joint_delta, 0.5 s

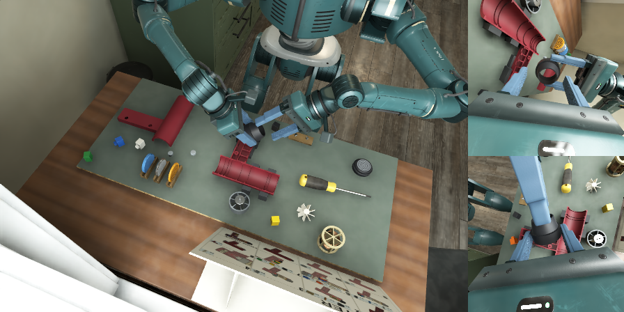R joints 96 27 -97 80 -51 73 -69, 481 -20 156, -25 52 -82, 90 43 0, 56. L joints 73 47 -73 118 -102 48 -85, 465 25 173, 34 -71 -61, 26 -55 79, 72. Torso joints 345. Base. Camera 973 99 839, -51 -16 -85, -36 93 3

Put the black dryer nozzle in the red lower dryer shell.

R557361418412452499652496 L623561468405670804351500 B500500500
